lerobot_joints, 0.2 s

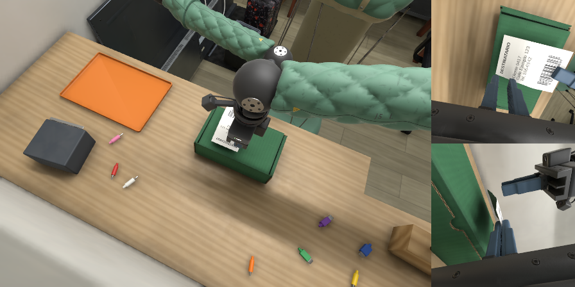R joints 40 42 -79 130 -40 -85 -4, 661 -100 123, 100 -6 -5, 5 0 100, 0. L joints 97 21 -109 99 94 -73 -6, 746 -56 141, 0 0 -100, -99 -13 0, 16. Torso joints 739. Base. Camera 1015 1 677, -38 -17 -91, -52 85 6
{"right_j1.pos": 40.1, "right_j2.pos": 42.2, "right_j3.pos": -78.7, "right_j4.pos": 129.7, "right_j5.pos": -40.3, "right_j6.pos": -85.5, "right_j7.pos": -4.2, "right_grip.pos": 0, "left_j1.pos": 97.2, "left_j2.pos": 20.7, "left_j3.pos": -108.9, "left_j4.pos": 98.8, "left_j5.pos": 93.9, "left_j6.pos": -72.8, "left_j7.pos": -6.4, "left_grip.pos": 15, "t1.pos": 738.5, "forward.pos": 0.0, "left.pos": 0.0, "turn_left.pos": 0.0}

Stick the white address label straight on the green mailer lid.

{"right_j1.pos": 40.2, "right_j2.pos": 38.2, "right_j3.pos": -79.5, "right_j4.pos": 128.7, "right_j5.pos": -41.2, "right_j6.pos": -87.6, "right_j7.pos": -5.9, "right_grip.pos": 0, "left_j1.pos": 97.1, "left_j2.pos": 20.6, "left_j3.pos": -108.9, "left_j4.pos": 98.7, "left_j5.pos": 93.9, "left_j6.pos": -72.9, "left_j7.pos": -6.3, "left_grip.pos": 15, "t1.pos": 738.8, "forward.pos": 0.0, "left.pos": 0.0, "turn_left.pos": 0.0}
